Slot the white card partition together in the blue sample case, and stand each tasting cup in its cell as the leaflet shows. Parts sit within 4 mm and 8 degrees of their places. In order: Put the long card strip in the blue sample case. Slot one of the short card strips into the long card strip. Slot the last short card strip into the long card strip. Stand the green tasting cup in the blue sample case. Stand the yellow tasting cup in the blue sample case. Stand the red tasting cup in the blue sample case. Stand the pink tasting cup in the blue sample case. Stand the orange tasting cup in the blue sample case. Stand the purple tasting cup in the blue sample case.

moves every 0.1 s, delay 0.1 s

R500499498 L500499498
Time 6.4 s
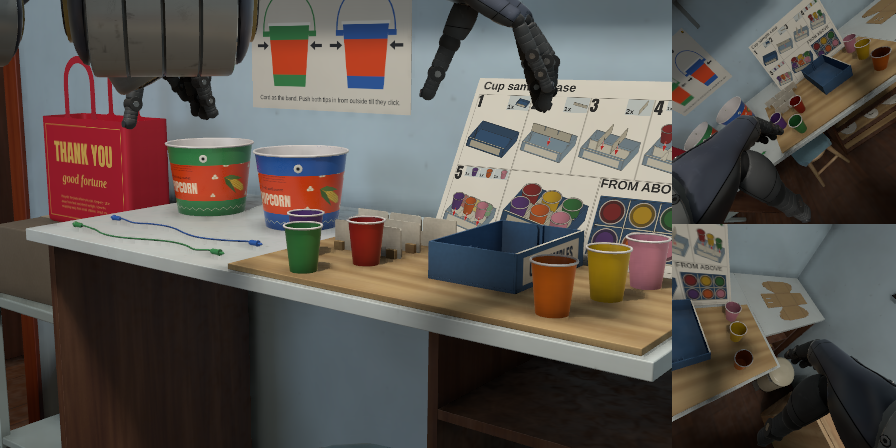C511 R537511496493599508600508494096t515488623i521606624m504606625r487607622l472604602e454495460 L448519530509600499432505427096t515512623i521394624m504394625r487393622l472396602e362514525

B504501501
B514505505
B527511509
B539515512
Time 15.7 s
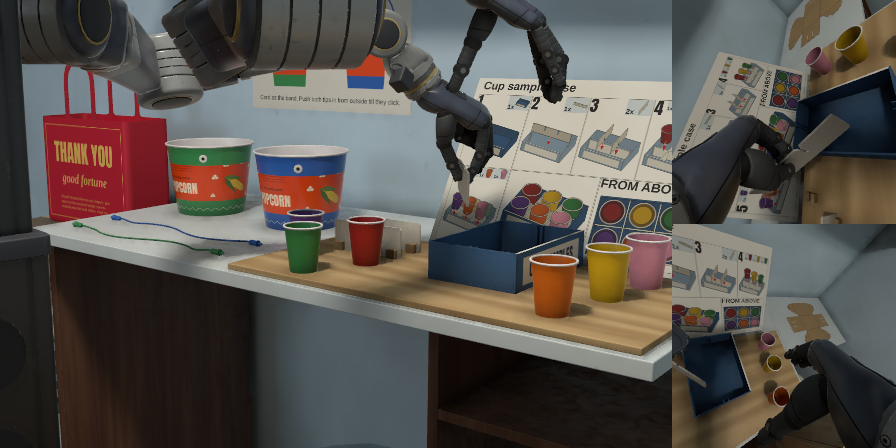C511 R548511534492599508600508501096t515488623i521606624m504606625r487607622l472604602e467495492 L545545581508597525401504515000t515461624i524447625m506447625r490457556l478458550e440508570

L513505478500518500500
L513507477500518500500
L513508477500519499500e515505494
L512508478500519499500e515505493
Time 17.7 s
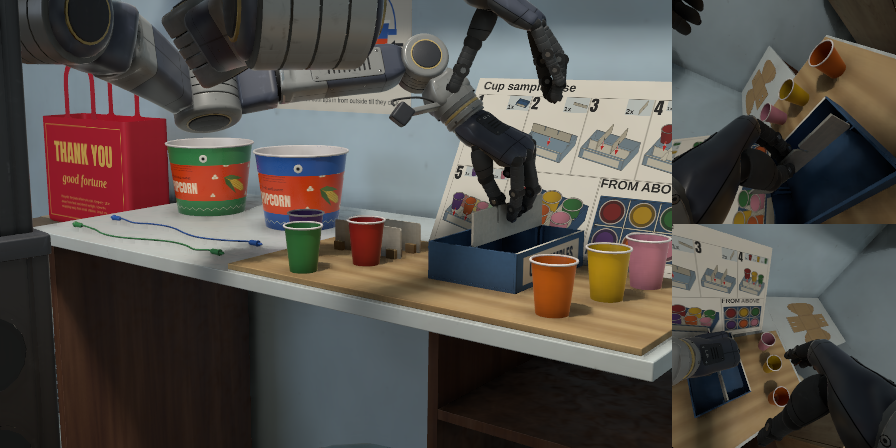C511 R548511534492599508600508501096t515488623i521606624m504606625r487607622l472604602e467495492 L557555564521596519424504564000t515461624i524447625m506447625r490457556l478458550e452514564

L500504498
L500502498
hold
hold
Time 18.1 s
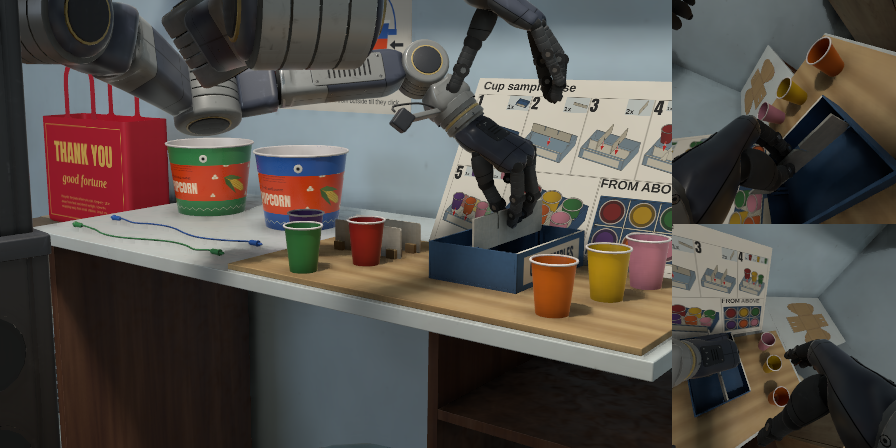C511 R548511534492599508600508501096t515488623i521606624m504606625r487607622l472604602e467495492 L557557564521596519424504564000t515461624i524447625m506447625r490457556l478458550e452515564

L499507498
L499515499
L500518499
L500516498
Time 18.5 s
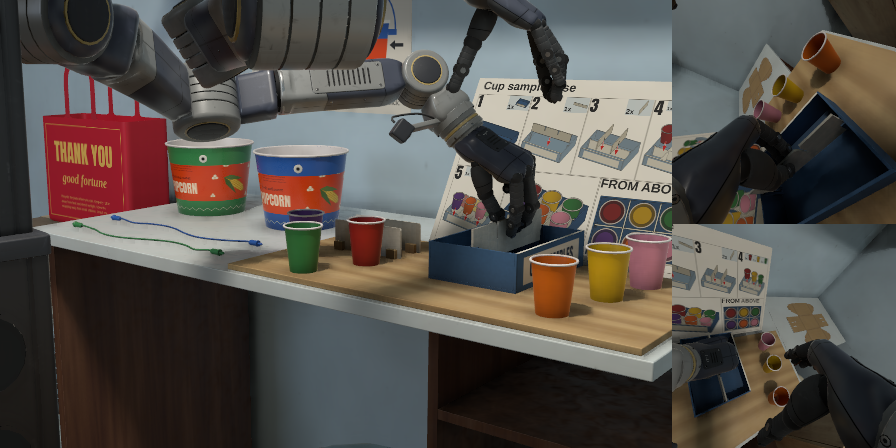C511 R548511534492599508600508501096t515488623i521606624m504606625r487607622l472604602e467495492 L557562564521596518424505564000t515461624i524447625m506447625r490457556l478458550e452518562

L500514498
L500510499
L499505498e501499500
hold
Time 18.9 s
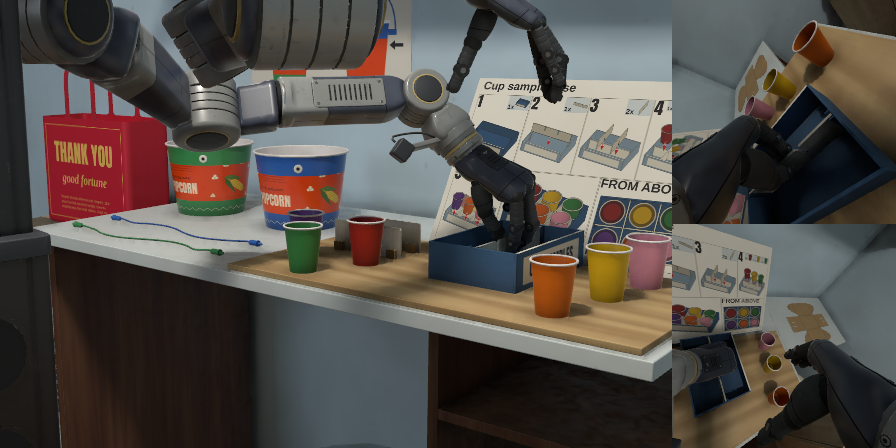C511 R548511534492599508600508501096t515488623i521606624m504606625r487607622l472604602e467495492 L557567564521596518424505564000t515461624i524447625m506447625r490457556l478458550e453520561

hold
hold
R506498491504499500500 L500500499t500495499i500502500m500502499
R512496483508498500500 Lt501500500i500500501m500501500
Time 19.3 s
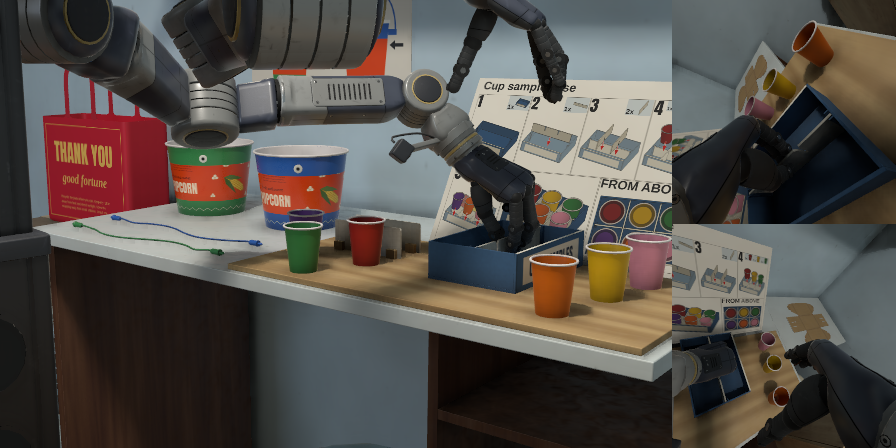C511 R549511533492599510600508502096t515488623i521606624m504606625r487607622l472604602e467495492 L557567564521596519424505564000t515461624i524447626m506447625r490457556l478458550e452519562

R518494475511496501500 Lt500502500i500499500m500498500
R522493469514495501500 L500498498t500503500i500497499m500497500
R524493466516495500500e508488503 L499487499t500504500i500495500m500496500
R525494466516496500500e512484505 L497475501500499500500t500507500i500491500m500491500r500501502l500501501
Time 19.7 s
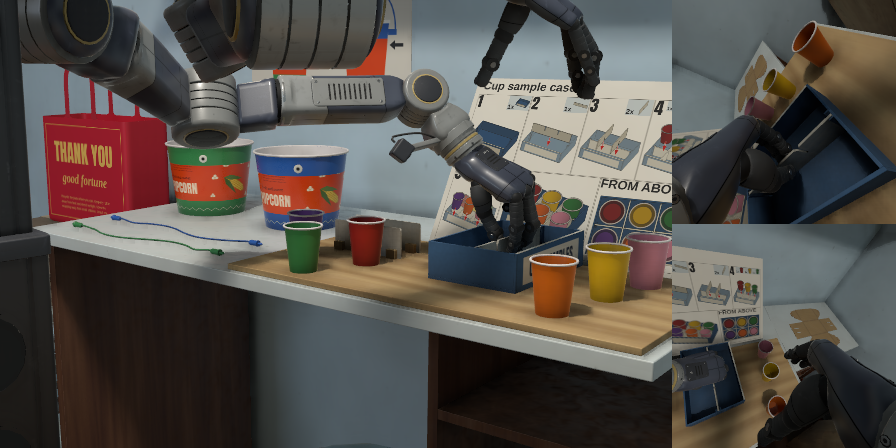C511 R558508522490595529599508511096t515488623i521606624m504606625r487607622l472604602e468492493 L557565564521596519424504564005t515464625i524444626m507444626r490457556l478458550e452518562

R524500467515496501500e520485506 L492473506498493500500t500511500i500488500m500487500r500503503l501502505
R523508468516495501500e525486506 L488477511495487500500t500508500r500502506l500501504
R522516470516495501500 L485482514493483500500t500505500r500501504l501502504
R521521471515495501500 L484482516493482500500m500499500l500501504
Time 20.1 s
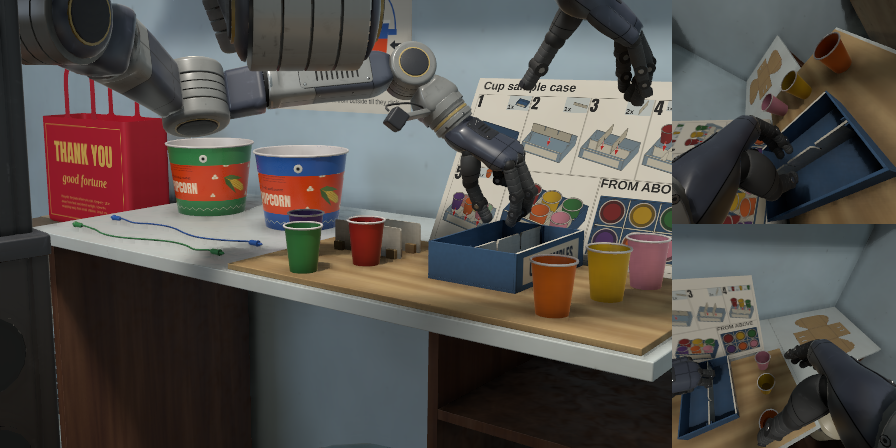C511 R568511509485585550598506519096t515488623i521606624m504606625r487607622l472604602e478486495 L552555568518597516414508550027t515474625i524433626m507432626r490459561l478460555e446516566

R521522472515495500500 L483483516493482500500r500500502l501501504
R519521473515496500500 L482485516493483500500e480495506
R515516479512497500500 L482487516494483500500r500500502e480495505
R510511485508498500500 L481489517494482500500r500500502l500500501e481497504
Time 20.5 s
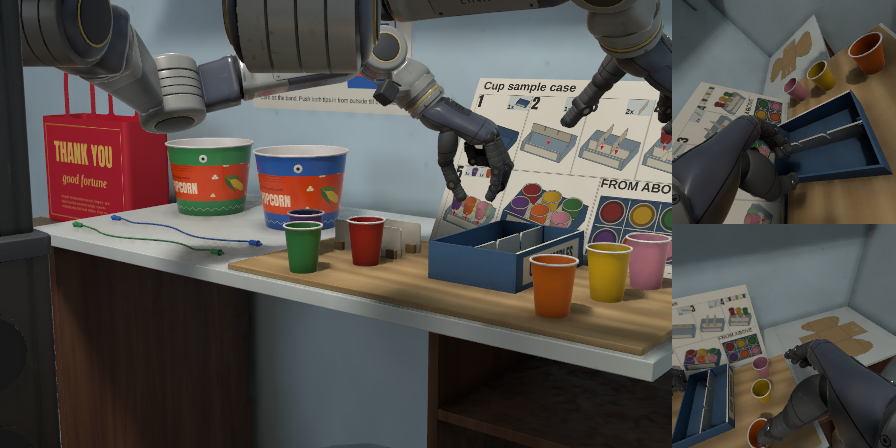C511 R576520499481573566596501526096t515488623i521606624m504606625r487607622l472604602e496485496 L545548576515598510404512524028t515475625i524432626m507432626r490459563l479461559e437514569

R504505492 L480492518493482500500e482499503
R500501497501500500500 L479494519493483500500r500500502e482499503
L479496519493483500500e483500502
L479497519493482500500e483501501
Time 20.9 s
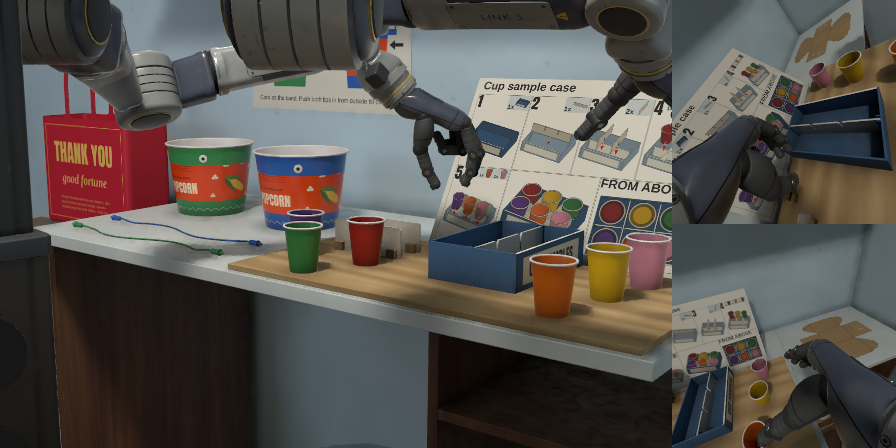C511 R577521497481571568596500527096t515488623i521606624m504606625r487607622l472604602e500486496 L536546584513599503401514496028t515475625i524432626m507432626r490460565l479461559e428514571

L479499518493482500500e484502500
L479502518493483500500e485502500
L480504518493483500500
L480505518494482500500
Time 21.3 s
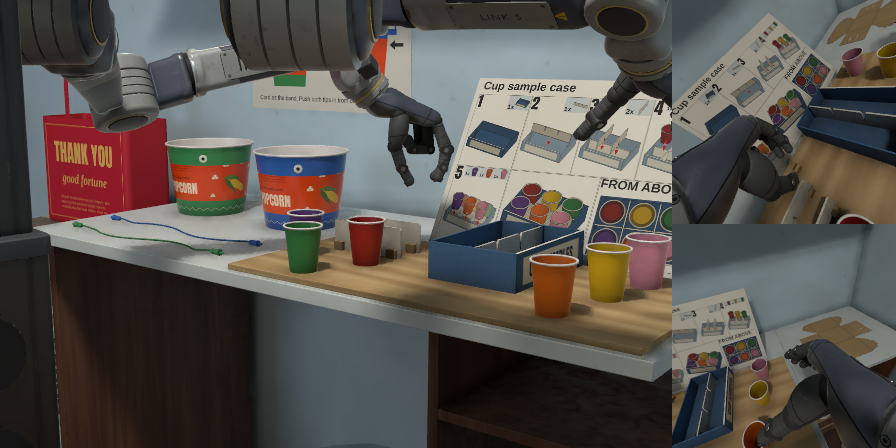C511 R577521497481571568596500527096t515488623i521606624m504606625r487607622l472604602e500486496 L527547593514599496406512468028t515475625i524432626m507432626r490460566l479461559e421515571

L480507518494482500500
L480509518493483500500
L481510517493483500500
L482512517494482500500e491503498
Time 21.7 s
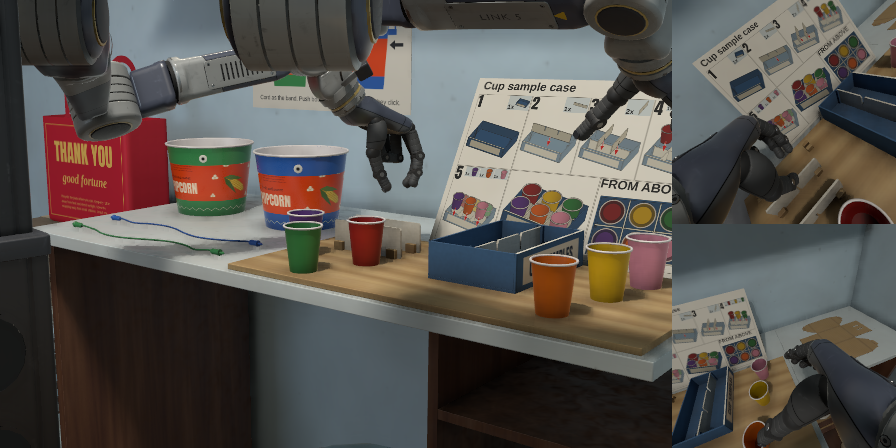C511 R577521497481571568596500527096t515488623i521606624m504606625r487607622l472604602e500486496 L519551601516598489418507443028t515475625i524432626m507432626r490460566l479461559e415518569

L482513516494482500500
L482512515494484500500
L486510511495487500500
L491506507497491500500
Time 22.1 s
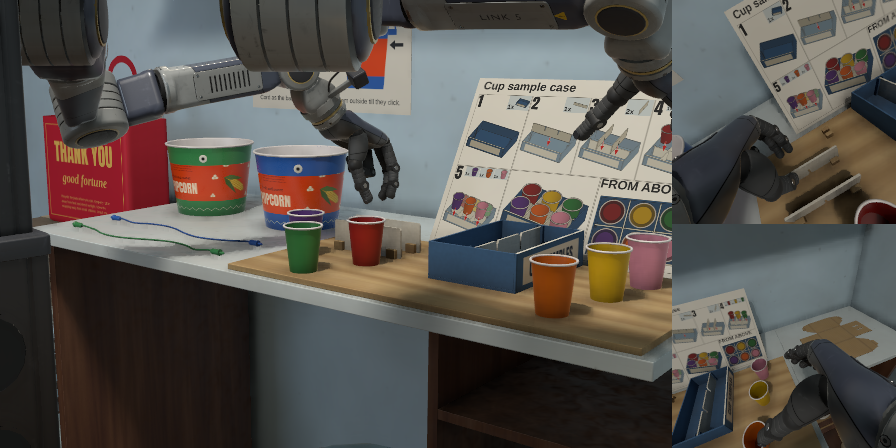C511 R577521497481571568596500527096t515488623i521606624m504606625r487607622l472604602e500486496 L512556608519597485433502426028t515475625i524432626m507432626r490460566l479461559e412519568

L495503503
L498500500500499501500
hold
L500499499500500500500
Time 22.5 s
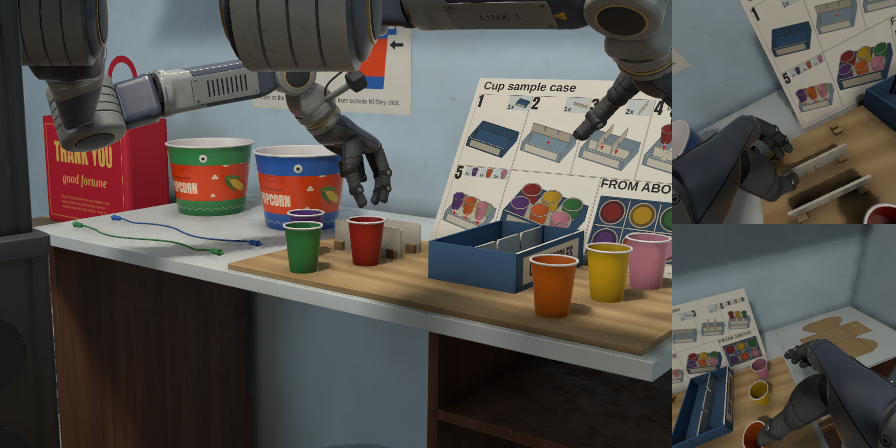C511 R577521497481571568596500527096t515488623i521606624m504606625r487607622l472604602e500486496 L510557609519597484437500422028t515475625i524432626m507432626r490460566l479461559e411521568

L500499499
hold
hold
R500500497
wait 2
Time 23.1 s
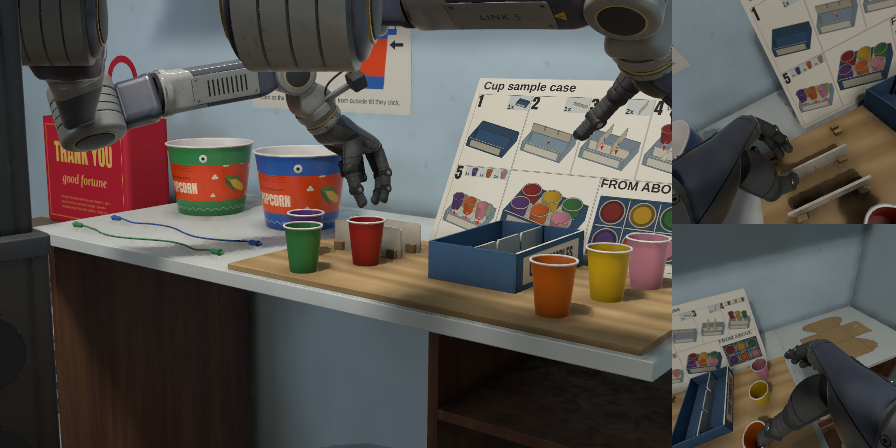C511 R577521497481571568596500527096t515488623i521606624m504606625r487607622l472604602e500486496 L510557609520597484437500422028t515475625i524432626m507432626r490460566l479461559e411520568

hold
L500505498t500494500i499506500m500506500
L500511498
L500517498t500494500i500506500m500506500
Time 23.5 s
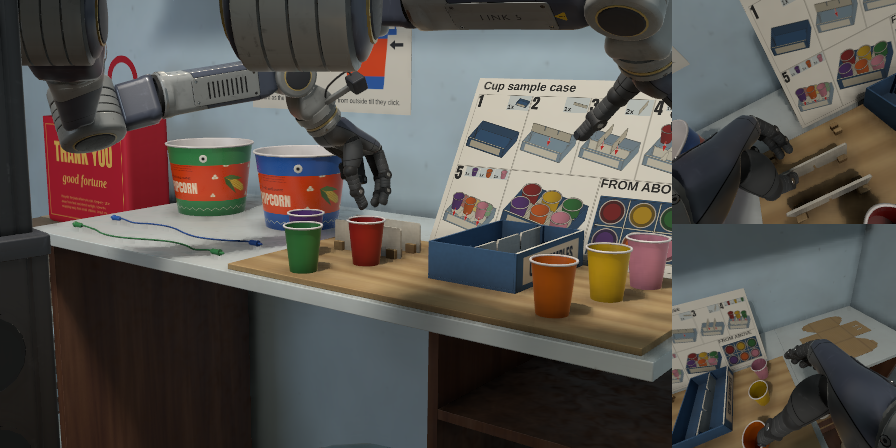C511 R577521497481571568596500527096t515488623i521606624m504606625r487607622l472604602e500486496 L510560609520597484437500422019t515471625i524436626m507436626r490460566l479461559e411522567

L500519499t500495500i500506500m500506500
L500516499t500495500i500506500m500506500e501505497
L500511498t500495500i500507500m500506500
Lt500495500i500507500m500506500
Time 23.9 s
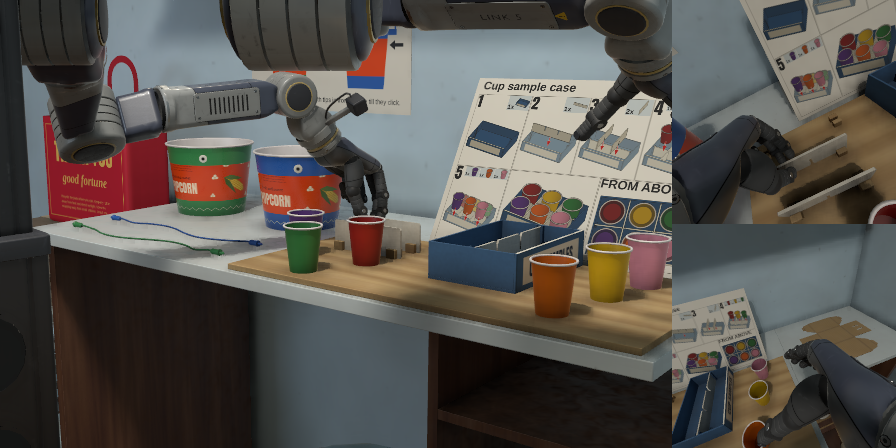C511 R577521497481571568596500527096t515488623i521606624m504606625r487607622l472604602e500486496 L510567609520597484437500422006t515465625i524443626m507443626r490460566l479461559e411524566

Lt500495500i500506500m500506500
Lt500494499i500504499
L500499499t500496499i499503499m500502499
Lt500492497i499505498m499503497r500500498l500499499
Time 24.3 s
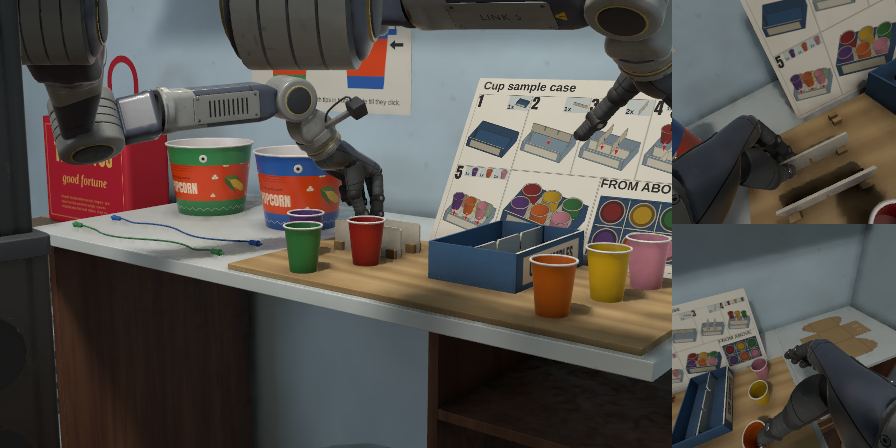C511 R577521497481571568596500527096t515488623i521606624m504606625r487607622l472604602e500486496 L510567609520597484437500422000t515462625i524448626m507447627r490460566l479461559e411525565

Lt501490496i498506498m499504497r500500497l501500497
hold
Lt501490497i498506498m500505498r500500497l501500497
L500497498r500500497
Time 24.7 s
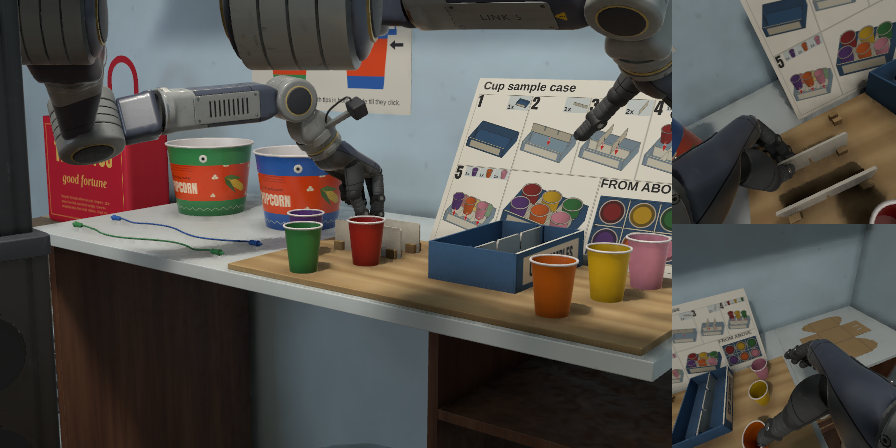C511 R577521497481571568596500527096t515488623i521606624m504606625r487607622l472604602e500486496 L510567609520597484437500422000t515461624i524448626m506447625r491460562l479461556e411525565

L500486498
L501473498r499500497l500500498
L508465492500498500500
L518463483500496500500e513481510
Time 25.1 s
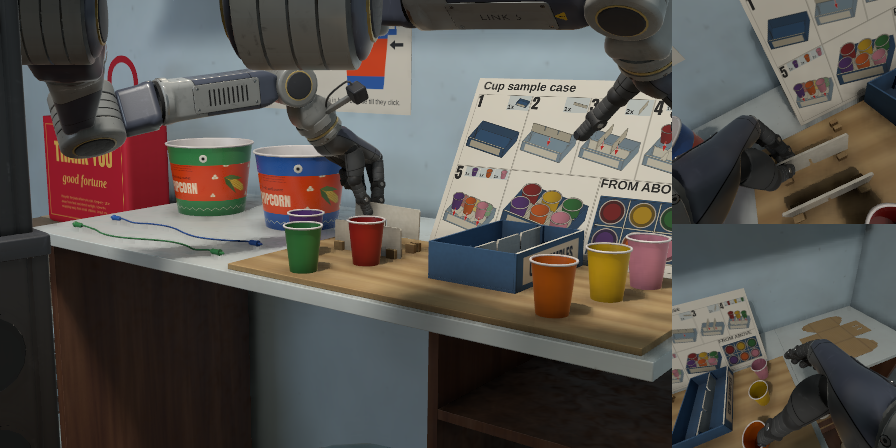C511 R577521497481571568596500527096t515488623i521606624m504606625r487607622l472604602e500486496 L511560609520597484438500422000t515462625i524448626m507448625r490460560l479461554e411523567

L529469475500493500500i499506498r500499498l500499498e522481510
L536478470500492500500e532486508
L541489466500492500500e538492504
L543496465500492500500r500499499l500499499e543493501
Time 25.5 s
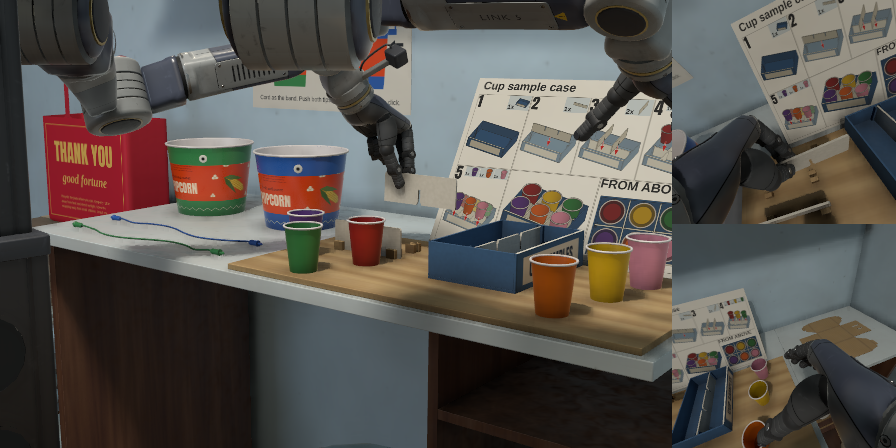C511 R577521497481571568596500527096t515488623i521606624m504606625r487607622l472604602e500486496 L524548598522597486446500416000t515462625i524448626m507448625r490459557l479460552e420516570

L543499464500492500500e546494497
L542499464500492500500e547494494
L541500465500492500500r500499499l500499499e548494490
L538502468500493500500e545495487
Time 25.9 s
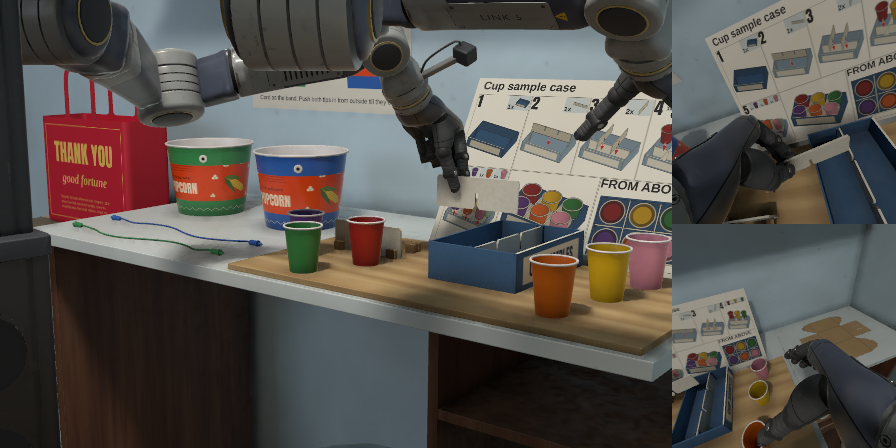C511 R577521497481571568596500527096t515488623i521606624m504606625r487607622l472604602e500486496 L543548583523597488456500410000t515462625i524449626m507448626r490458557l478459551e439513569

L528506475500496500500
L518510484501498500500
L508507492
hold
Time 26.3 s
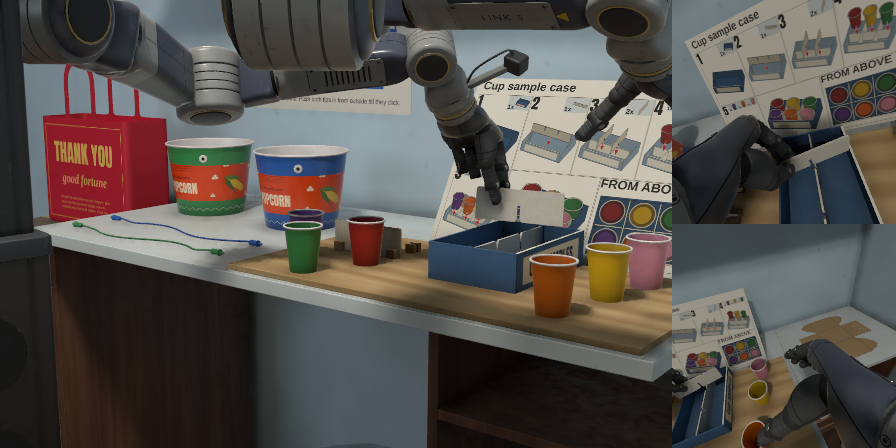C511 R578521497481571568596500527096t515488623i521606624m504606625r487607622l472604602e500486496 L555551573523597490462500408000t515462625i524449626m507448626r490458556l478458551e454512564

hold
hold
hold
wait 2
L499500500
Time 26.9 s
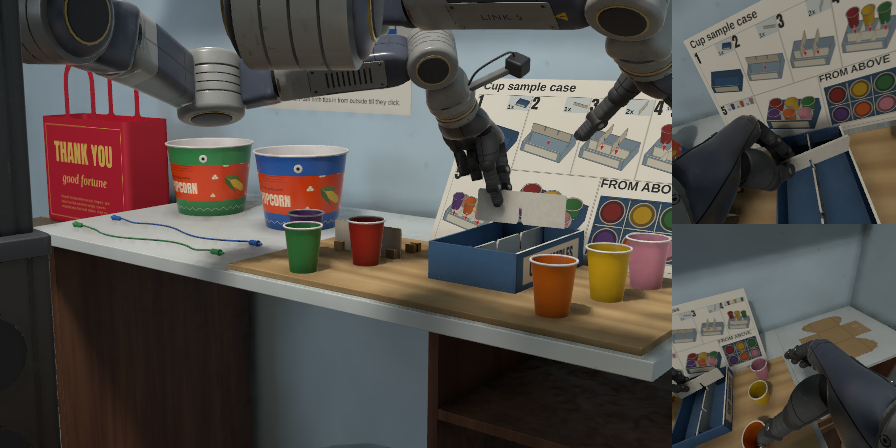C511 R577521497481571568596500527096t515488623i521606624m504606625r487607622l472604602e500486496 L555551573523597490462500408000t515462625i524449626m507448626r490458556l478458551e454512564

hold
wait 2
L499499499500499499500
L499499498502496498500
R499499499 L499500498502496498500
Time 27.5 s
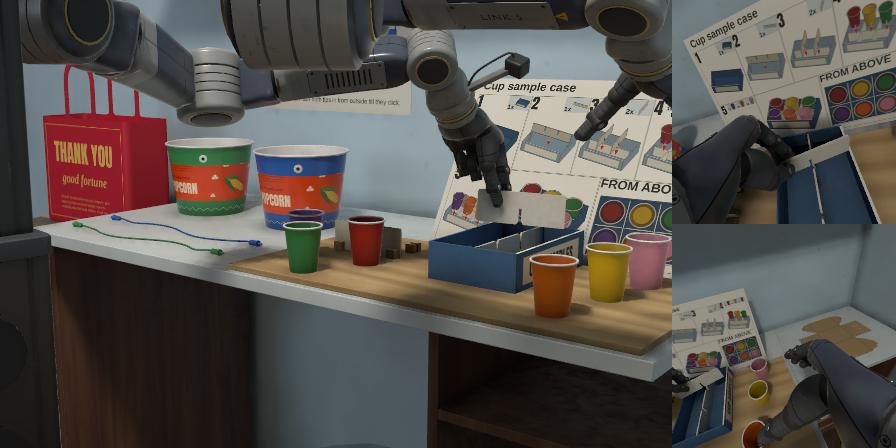C511 R577521497481571568596500527096t515488623i521606624m504606625r487607622l472604602e500486496 L555551574524597490462500407000t515462625i524449626m507448626r490458556l478458551e454513564

L499503498
L499505499
L500505499
L500504499
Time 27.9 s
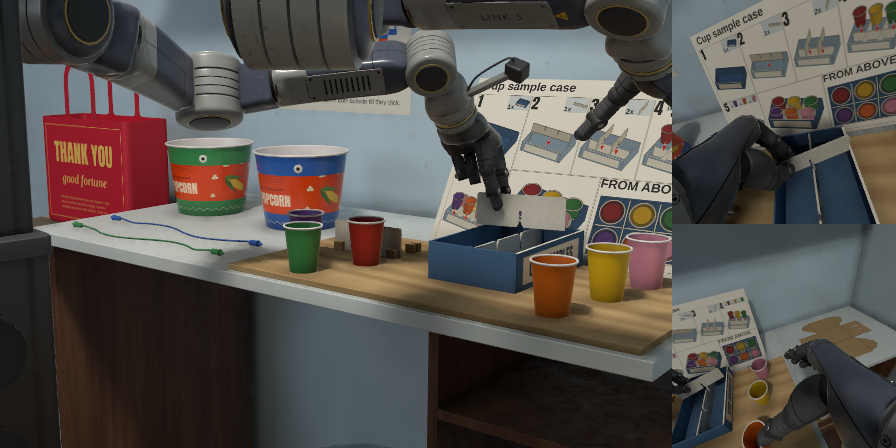C511 R577521497481571568596500527096t515488623i521606624m504606625r487607622l472604602e500485496 L554553574526596493466502406000t515462625i524449626m507448626r490458556l478458551e454514563

L499504499
L499504501500503500500
L501503503501510500500t502489497
L502502504501516500500e491499505
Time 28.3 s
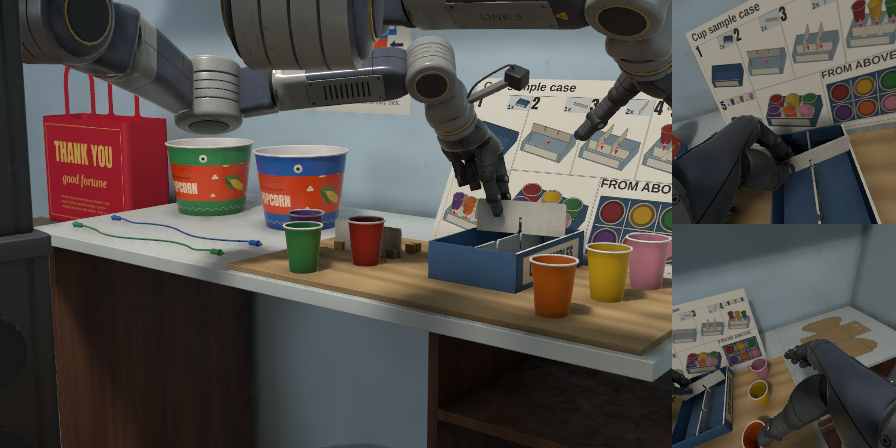C511 R577521497481571568596500527096t515488623i521606624m504606625r487607622l472604602e500485496 L555555574525596492462502408000t515462625i524449626m507448626r490458556l478458551e452515564

L502502504500518500500e491498505
L501502503500515500500e493500503
L501503500500508499500
L500503499
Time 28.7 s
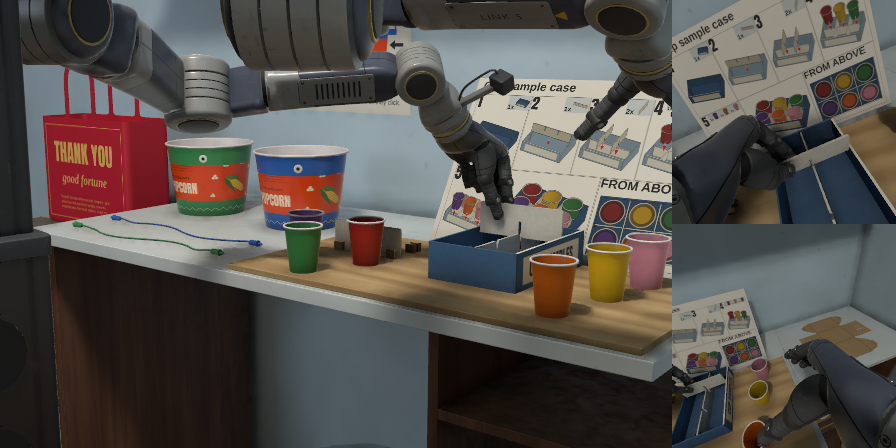C511 R577521497481571568596500527096t515488623i521606624m504606625r487607622l472604602e500486496 L556557576523597487442503419000t515462625i524448626m507447626r490458556l478458551e449515565

hold
hold
L499507499
L499514499
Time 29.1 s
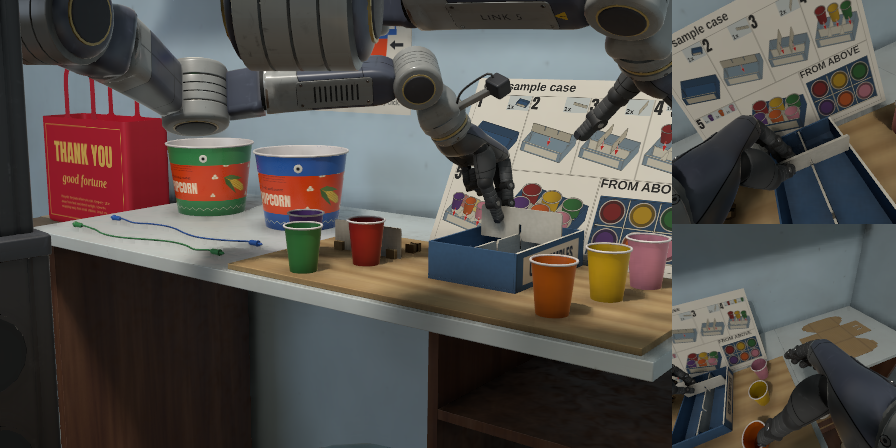C511 R577521497481571568596500527096t515488623i521606624m504606625r487607622l472604602e500486496 L556558575523596487441503419000t515461625i524448626m507447626r490458556l478458551e449516565

L499516499
L500515499
L500512499
L499509498
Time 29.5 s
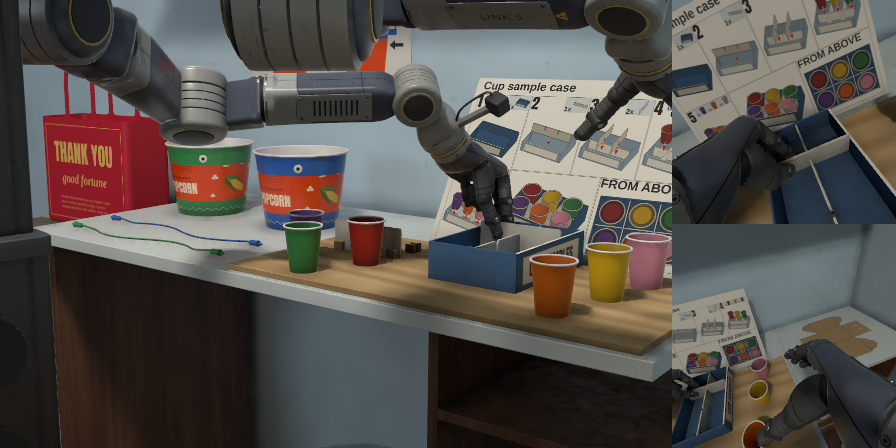C511 R577521497481571568596500527096t515488623i521606624m504606625r487607622l472604602e500486496 L556565576523596487441503419000t515461625i524448626m507447626r490458556l478458551e449520563

L499505499
hold
hold
hold
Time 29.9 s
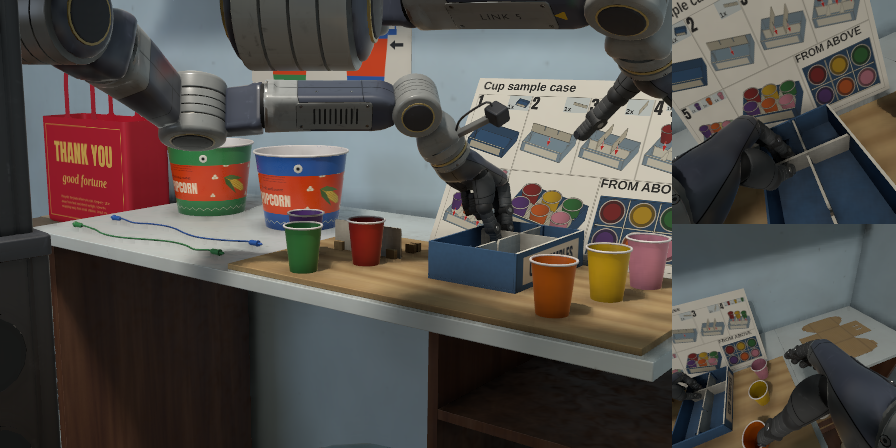C511 R577521497481571568596500527096t515488623i521606624m504606625r487607622l472604602e500486496 L556566575524596487441503419000t515461625i524448626m507447626r490458556l478458551e448520563

Lt501492497i499505498m499503498
Lt501497499i500502499m500501499
Lt500501500i500499500m500499500
Lt500502500i500498500m500498500
L499500499t500503500i499497500m500497500
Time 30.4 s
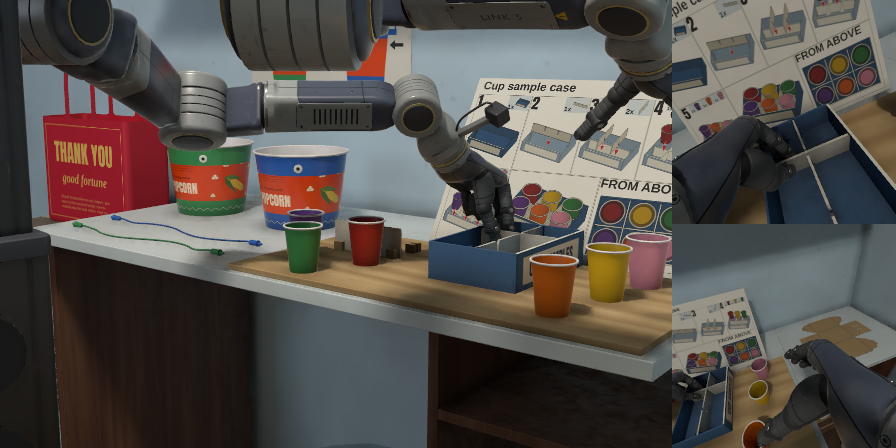C511 R577521497481571568596500527096t515488623i521606624m504606625r487607622l472604602e500486496 L556567575523596487441503419002t515463625i525447626m507446626r490458556l478458551e448520563

Lt500504500i499496500m500496500
Lt500511500i500487500m500489500r500500503l501502503
Li500485500m500487500r500501504l500501503
Li500489500m500490500r500502507l501502506
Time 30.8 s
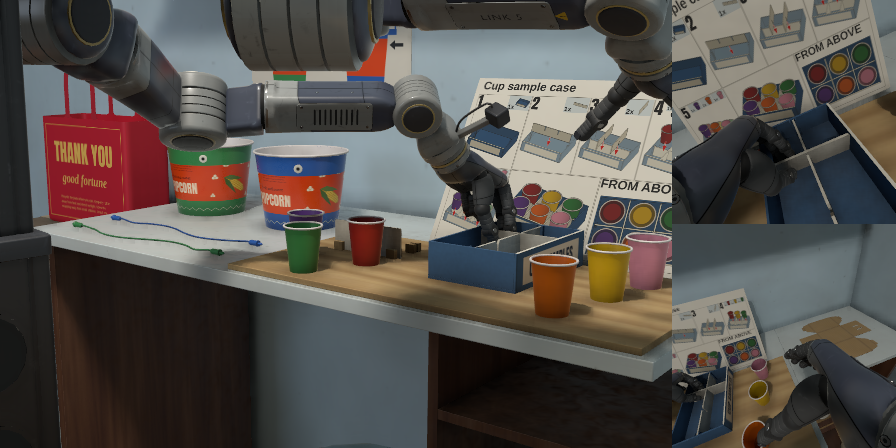C511 R577521497481571568596500527096t515488623i521606624m504606625r487607622l472604602e500486496 L556567575523596487441503419021t515472625i524436626m507436625r490458558l478459553e448520563

Lr500500504l500501504
Lr500500504
Lr500500502l500500502
hold
Lr500500502
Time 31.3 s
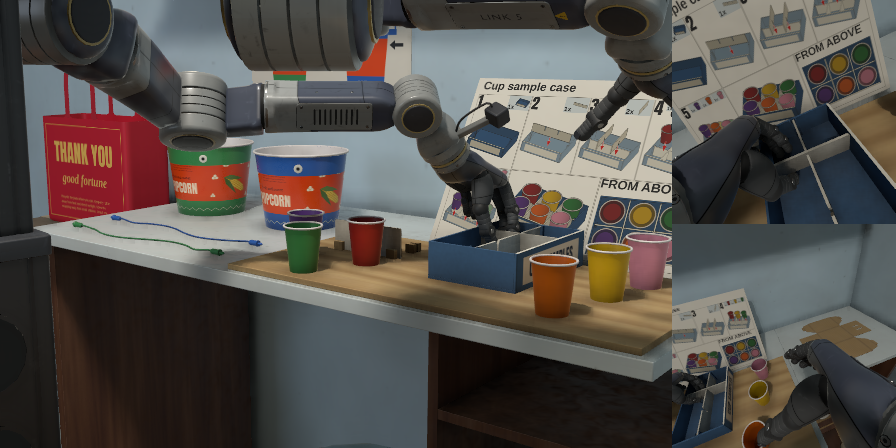C511 R577521497481571568596500527096t515488623i521606624m504606625r487607622l472604602e500486496 L556567576523596487441503419029t515475625i524431626m507431625r490459565l478460558e448520563

Lr500500502l501500501
Lr500501501
L499497499r500501501
L499486499l500500501e502491503
L496473501e500484507
L487464505500500501500
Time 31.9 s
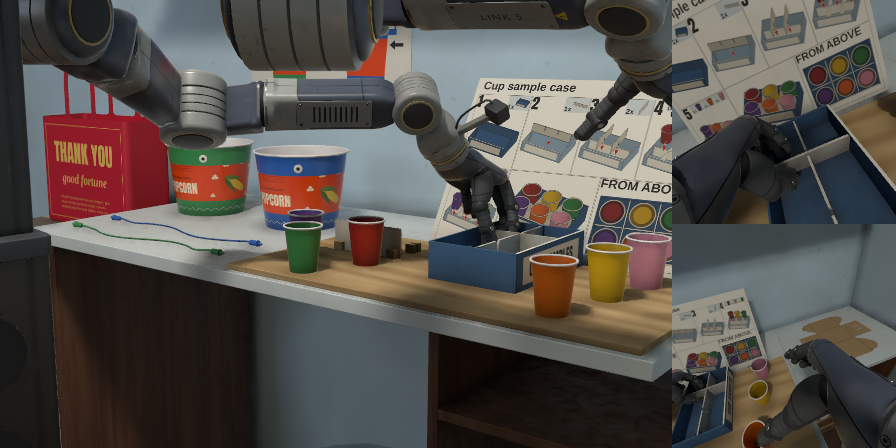C511 R577521497481571568596500527096t515488623i521606624m504606625r487607622l472604602e500485496 L556564575523596487441503419029t515475625i524431626m507431625r490460566l479461559e448519564

L475461509499501501500
L464467515
L456477519499502501500e462494511
L451488520e456498508
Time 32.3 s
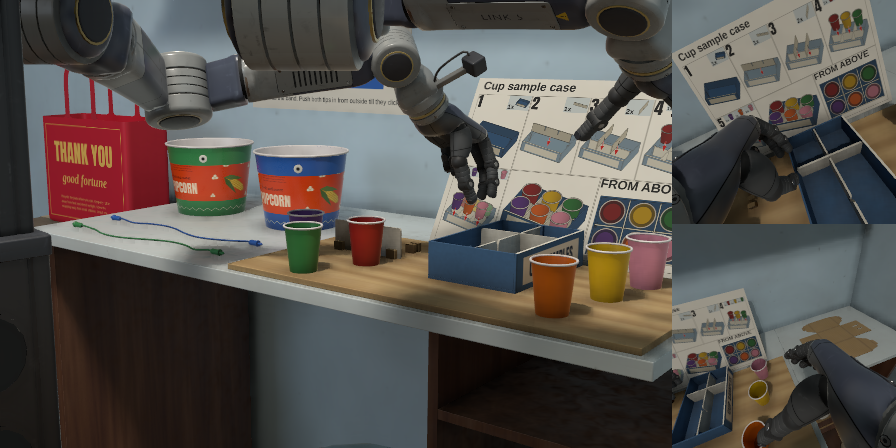C511 R577521497481571568596500527096t515488623i521606624m504606625r487607622l472604602e500486496 L543548581522596486441502420029t515475625i524431626m507431625r490460566l479461560e435513570

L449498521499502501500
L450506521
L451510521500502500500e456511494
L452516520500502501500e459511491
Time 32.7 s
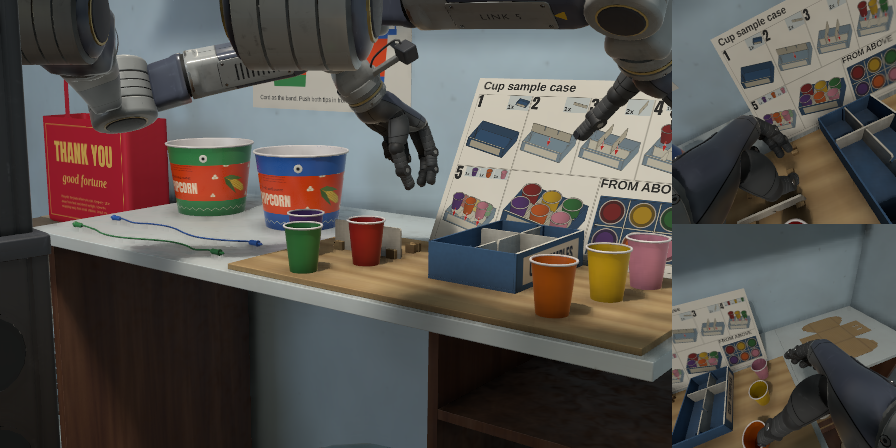C511 R577521497481571568596500527096t515488623i521606624m504606625r487607622l472604602e500486496 L522548591521596485439501421029t515475625i524431626m507431625r490460566l479461560e414517569

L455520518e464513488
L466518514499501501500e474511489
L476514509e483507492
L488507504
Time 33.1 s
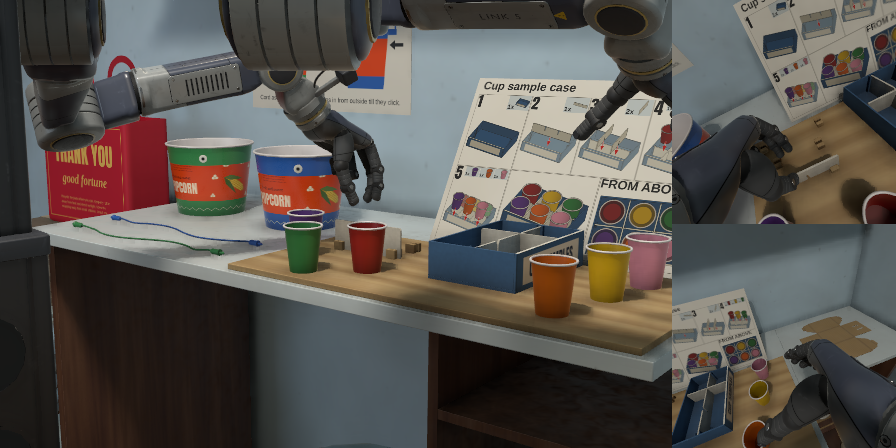C511 R577521497481571568596500527096t515488623i521606624m504606625r487607622l472604602e500486496 L504556599520597483437500422029t515475625i524431626m507431625r490460566l479461560e402521565

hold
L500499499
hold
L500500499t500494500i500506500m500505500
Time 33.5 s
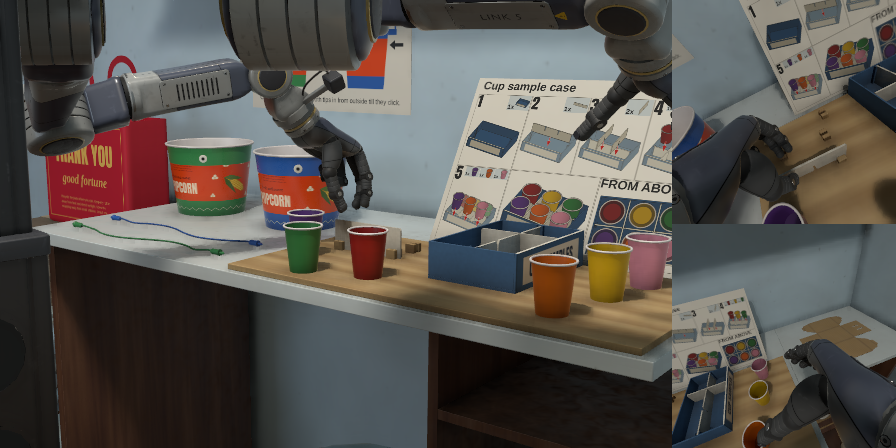C511 R577521497481571568596500527096t515488623i521606624m504606625r487607622l472604602e500486496 L502557600520597483437500422029t515475625i524431626m507431625r490460566l479461560e401522564

L500505499i500507500
L500511498t500494500i500508500m500506500
L500516498t500494500i500508500m500506500
L500518499t500494500i500508500m500506500
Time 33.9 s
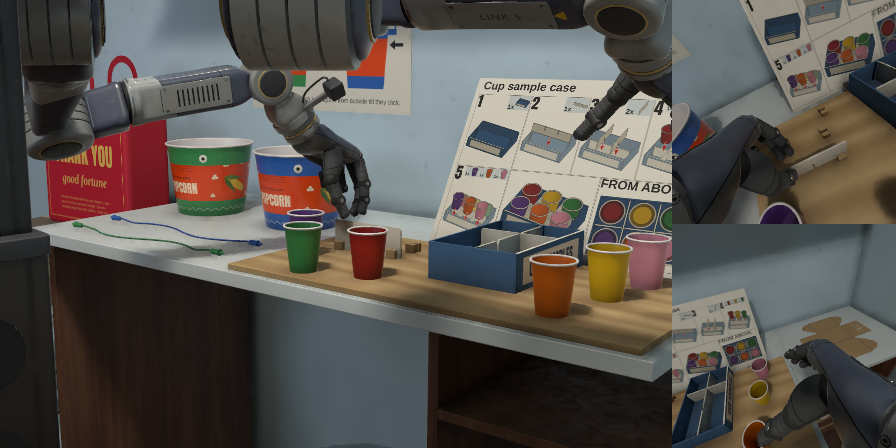C511 R577521497481571568596500527096t515488623i521606624m504606625r487607622l472604602e500486496 L502562600520597483437499422014t516468625i524440626m507438626r490460566l479461560e401524563

L499515499t499494499i500508499m500506499
L500510498t499494500i500507499m500506500
L500505498t500495500m500505500
Lt500501500i500501500m499505500
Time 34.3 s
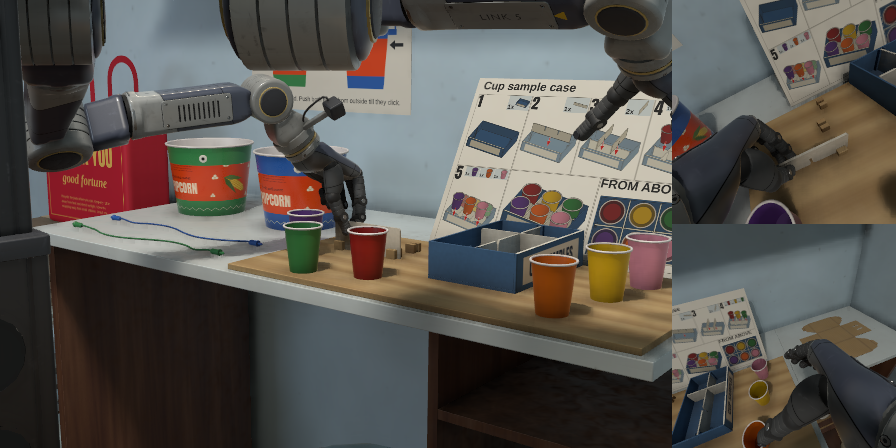C511 R577521497481571568596500527096t515488623i521606624m504606625r487607622l472604602e500486496 L502567600520597483437500422001t515462625i525447626m507445626r490460566l479461560e401527562

Lt501496498i499503499m499501499
Lt501491497i498505498m499502498r500500498l500500498
Lt501489496i498505498r500500497
Lt501490497l501500497
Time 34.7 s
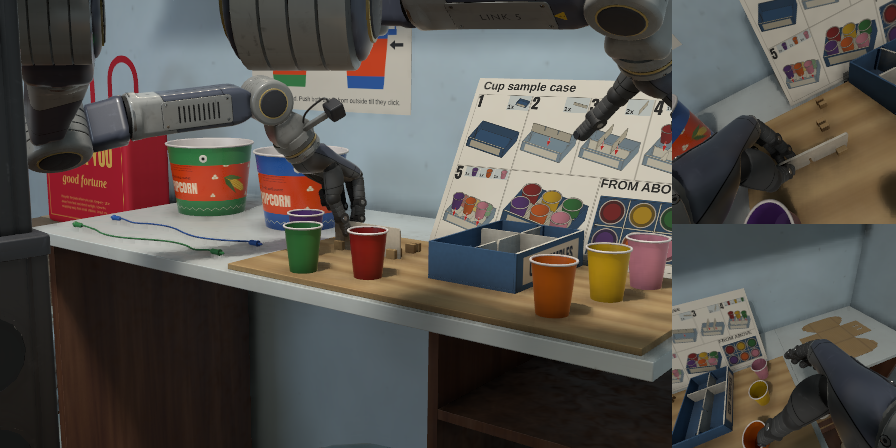C511 R577521497481571568596500527096t515488623i521606624m504606625r487607622l472604602e500486496 L502567600520597483437499422000t515461624i524448626m506447625r490460565l479460558e401527562

Lr500500497
Li499506498m500503499r500500497l501499498
L500497499l500500498
L500486499r500500497l500500498
L501473498501501499500e500486508
